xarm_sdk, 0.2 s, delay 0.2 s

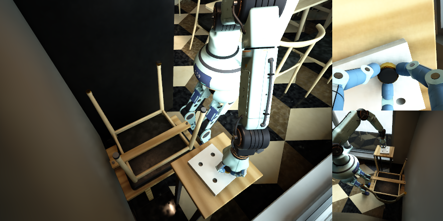R 297 467 44, 0 1 -100, 69 72 0, 26, tips 0 -21 146, 19 11 146, -17 10 146. Base. Camera 619 564 740, -29 -53 -79, -86 51 -2
arm.set_servo_cartesian([296.9, 467.3, 43.9, 179.7, -0.2, 136.1])
arm.set_gripper_position(154)
arm.move_thumb(0.0, -20.9, 146.3)
arm.move_index(18.8, 11.1, 146.5)
arm.move_middle(-17.3, 9.8, 146.4)
base.move(0.0, 0.0, 0.0)

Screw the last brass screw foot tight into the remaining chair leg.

arm.set_servo_cartesian([297.0, 467.2, 62.7, 179.7, -0.2, 136.1])
arm.set_gripper_position(67)
arm.move_thumb(0.0, -11.7, 142.9)
arm.move_index(6.9, 3.1, 140.5)
arm.move_middle(-5.3, 3.8, 140.4)
base.move(-0.1, 0.1, 0.0)
